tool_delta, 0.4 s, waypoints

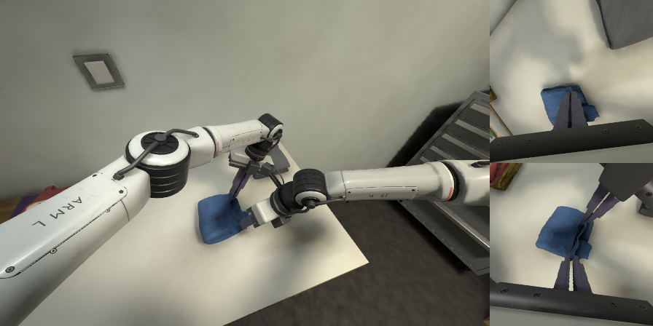R 4 515 250, -48 87 13, 76 34 55, 8. L -37 515 362, -39 90 -18, 91 41 4, 3. Base. Head 3 46. Camera 572, 0 72 70, 100 0 0

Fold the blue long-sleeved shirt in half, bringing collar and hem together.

R500504498498499499516 L501503498498501500521 B500500500
